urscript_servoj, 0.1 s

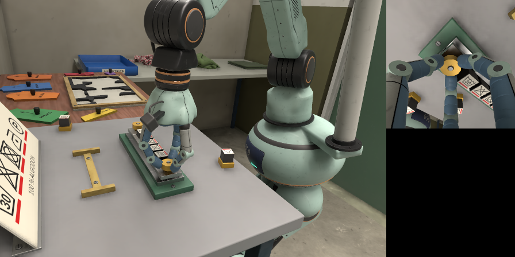R joints -40 25 95 -8 53 102, 384 326 56, 0 0 -100, 53 -85 0, 21, tips 0 -18 146, 16 9 146, -16 10 146. Torso joints 228. Base. Camera 443 774 323, -20 -90 -39, -98 19 8
servoj([-0.6926, 0.4365, 1.6498, -0.1349, 0.9325, 1.7809])
rq_move(217)
set_thumb([0.000, -0.018, 0.146])
set_index([0.016, 0.009, 0.146])
set_middle([-0.016, 0.010, 0.146])
set_torso([0.228])
set_base([0.000, 0.000, 0.0000])

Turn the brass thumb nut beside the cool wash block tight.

servoj([-0.6920, 0.4352, 1.6521, -0.1341, 0.9314, 1.8995])
rq_move(244)
set_thumb([0.000, 0.005, 0.133])
set_index([-0.011, -0.007, 0.126])
set_middle([0.012, -0.007, 0.126])
